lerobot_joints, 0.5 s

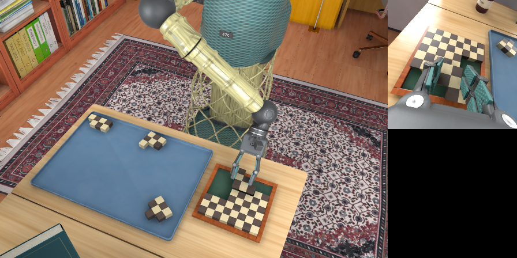R joints 109 -7 56 97 61 67 118, 741 258 74, 68 -3 -73, -3 -100 1, 50. Torso joints 632. Camera 1443 337 1057, -63 -24 -74, -37 93 2
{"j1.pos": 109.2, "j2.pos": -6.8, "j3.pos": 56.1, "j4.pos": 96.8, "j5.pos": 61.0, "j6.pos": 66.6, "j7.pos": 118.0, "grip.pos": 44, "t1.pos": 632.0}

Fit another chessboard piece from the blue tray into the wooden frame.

{"j1.pos": 108.2, "j2.pos": -7.3, "j3.pos": 55.5, "j4.pos": 96.3, "j5.pos": 60.2, "j6.pos": 66.4, "j7.pos": 118.5, "grip.pos": 36, "t1.pos": 632.0}
